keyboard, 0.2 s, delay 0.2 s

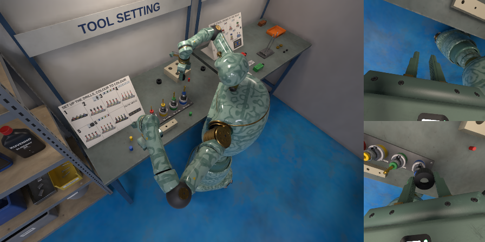R 60 833 915, -1 100 0, 29 0 96, 41. L -90 827 391, 0 100 0, 71 0 70, 24. Base. Camera 1069, 6 83 56, 100 -7 0

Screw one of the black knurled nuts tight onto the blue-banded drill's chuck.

R> d5 f11 s9 q4 x10
